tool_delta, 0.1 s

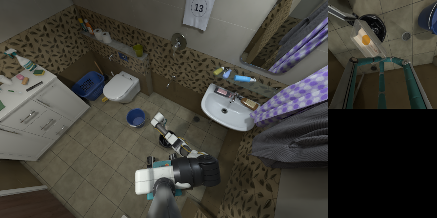R 4 1372 496, 17 98 11, -25 -7 97, 0, tips 0 -9 197, 1 3 199, -5 1 199. Base. Head -7 63. Camera 1947, 0 89 45, 100 0 0

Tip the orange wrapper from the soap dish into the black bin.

R500500500500500501548t500526488i467478478m536481478 B500500500
